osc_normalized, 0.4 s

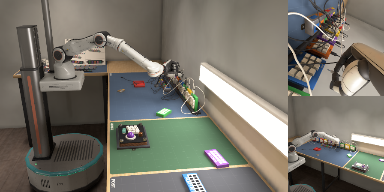R 938 -173 150, 97 1 -25, 0 100 4, 0, tips 25 53 155, 26 76 157, 10 64 88, -14 61 79, -31 60 72. Base. Camera 420 -1955 659, 12 93 -35, 99 -12 1

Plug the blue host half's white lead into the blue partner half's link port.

[-0.023, 0.003, 0.004, 0.000, 0.000, 0.000, 1.00, 0.000, 0.000, 0.000, 0.000, 0.000, 0.000, 0.000, 0.000, 0.000, 0.000, 0.000, 0.000, 0.000, 0.000, 0.000, 0.000, 0.000, 0.000]
